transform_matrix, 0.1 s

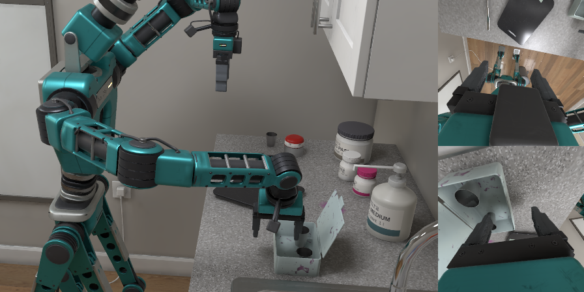R 564 -283 64, 0 34 -94, -100 0 0, 84. L 410 24 321, 0 0 -100, 0 -100 0, 94. Camera 481 -1373 786, -5 90 -43, 100 7 3
right matrix: -0.001 -1.000 -0.001 0.564 -0.940 0.001 0.341 -0.283 -0.341 0.002 -0.940 0.064; gripper: 0.084
left matrix: 1.000 0.002 0.000 0.410 0.002 -1.000 -0.001 0.024 0.000 0.001 -1.000 0.321; gripper: 0.094

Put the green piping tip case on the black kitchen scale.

right matrix: -0.001 -1.000 -0.001 0.564 -0.940 0.001 0.341 -0.283 -0.341 0.002 -0.940 0.044; gripper: 0.044
left matrix: 1.000 0.002 0.001 0.409 0.002 -1.000 -0.002 0.024 0.001 0.002 -1.000 0.321
